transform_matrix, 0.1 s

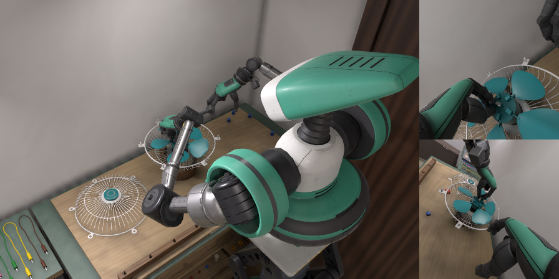R 529 -207 233, 0 1 -100, 50 87 1, 78, tips 15 0 124, 23 93 125, 6 93 125, -10 40 65, -22 39 59. L 551 20 191, 9 2 -100, -100 2 -9, 0, tips 15 -39 124, 23 -56 125, 6 -52 124, -10 -43 56, -22 -42 51. Base. Camera -349 637 1159, 56 -49 -67, -64 -77 4
right matrix: -0.867 0.499 -0.001 0.529 0.499 0.866 0.013 -0.207 0.007 0.011 -1.000 0.233; gripper: 0.078; thumb: 0.015 0.000 0.124; index: 0.023 0.093 0.125; middle: 0.006 0.093 0.125; ring: -0.010 0.040 0.065; little: -0.022 0.039 0.059
left matrix: -0.019 -0.996 0.091 0.551 -0.999 0.021 0.025 0.020 -0.026 -0.091 -0.996 0.191; gripper: 0.000; thumb: 0.015 -0.039 0.124; index: 0.023 -0.056 0.125; middle: 0.006 -0.052 0.124; ring: -0.010 -0.043 0.056; little: -0.022 -0.042 0.051
base: 0.000 0.000 0.000

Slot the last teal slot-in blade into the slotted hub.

right matrix: -0.867 0.499 -0.001 0.529 0.499 0.867 0.013 -0.207 0.007 0.011 -1.000 0.233; middle: 0.006 0.094 0.125
left matrix: -0.054 -0.994 0.092 0.552 -0.998 0.056 0.021 0.020 -0.026 -0.091 -0.996 0.189; thumb: 0.017 -0.050 0.121; index: 0.021 -0.046 0.121; middle: 0.006 -0.050 0.123; ring: -0.010 -0.043 0.055; little: -0.021 -0.042 0.051
